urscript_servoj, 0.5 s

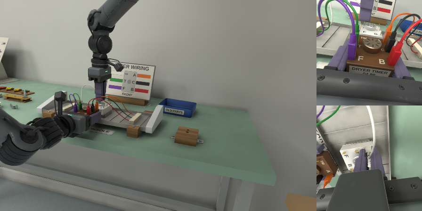R joints 69 -4 -106 42 -66 -4 61, 537 -13 63, 0 0 -100, 98 -22 0, 11. L joints 11 6 -91 53 71 -3 -136, 422 -5 30, 97 -22 -7, -22 -97 0, 62. Torso joints 623. Base. Camera -301 -258 309, 95 1 -30, 3 -100 7
servoj([1.2128, -0.0683, -1.8424, 0.7379, -1.1441, -0.0636, 1.0594]) # right
rq_move(226) # right
servoj([0.1958, 0.0962, -1.5918, 0.9178, 1.2406, -0.0500, -2.3690]) # left
rq_move(87) # left
set_torso([0.623])
set_base([0.000, 0.000, 0.0000])

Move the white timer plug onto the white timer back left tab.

servoj([1.2130, -0.0688, -1.8416, 0.7355, -1.1446, -0.0636, 1.0574]) # right
rq_move(185) # right
servoj([0.1965, 0.0982, -1.5927, 0.9222, 1.2413, -0.0515, -2.3712]) # left
rq_move(114) # left
set_base([0.000, 0.000, -0.0001])
